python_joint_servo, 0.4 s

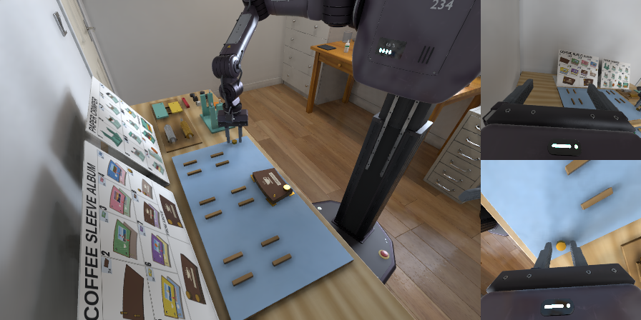R joints 86 84 -118 108 -59 -10 -119, 341 -415 32, 0 0 -100, 77 -64 0, 36. L joints -29 6 51 131 -68 12 -140, 402 293 271, 86 -51 -7, -49 -86 14, 110. Torso joints 775. Base. Camera 803 205 571, -47 -60 -64, -77 64 -3
right.servo_j([1.502, 1.464, -2.063, 1.885, -1.037, -0.172, -2.071])
right.gripper.move(0.036)
left.servo_j([-0.507, 0.102, 0.885, 2.289, -1.184, 0.218, -2.447])
left.gripper.move(0.110)
torso.move(0.775)
base.move(0.000, 0.000, 0.000)

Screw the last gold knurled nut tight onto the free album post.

right.servo_j([1.492, 1.457, -2.067, 1.878, -1.021, -0.172, -2.074])
right.gripper.move(0.012)
